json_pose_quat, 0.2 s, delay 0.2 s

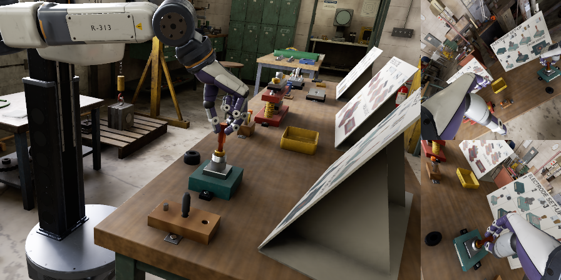R 658 -335 984, 2 1 -100, 82 58 2, 6, tips 15 37 124, 24 59 125, 6 56 125, -10 43 56, -22 42 51. L 518 -59 1268, 0 0 -100, -100 0 0, 96, tips 15 12 123, 21 -106 124, 4 -106 125, -13 -107 122, -28 -104 102. Camera 832 -931 1192, -29 89 -36, 93 35 10
{"right": {"position": [0.658, -0.335, 0.984], "rotation": [0.007, 0.459, 0.888, 0.010], "gripper": 0.006, "thumb": [0.015, 0.037, 0.124], "index": [0.024, 0.059, 0.125], "middle": [0.006, 0.056, 0.125], "ring": [-0.010, 0.043, 0.056], "little": [-0.022, 0.042, 0.051]}, "left": {"position": [0.518, -0.059, 1.268], "rotation": [0.000, 0.707, -0.707, 0.000], "gripper": 0.096, "thumb": [0.015, 0.012, 0.123], "index": [0.021, -0.106, 0.124], "middle": [0.004, -0.106, 0.125], "ring": [-0.013, -0.107, 0.122], "little": [-0.028, -0.104, 0.102]}}

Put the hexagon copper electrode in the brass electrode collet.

{"right": {"position": [0.658, -0.335, 0.973], "gripper": 0.000, "thumb": [0.014, 0.049, 0.120], "index": [0.022, 0.051, 0.122], "middle": [0.006, 0.051, 0.123], "ring": [-0.011, 0.042, 0.056]}, "left": {"position": [0.517, -0.059, 1.268]}}
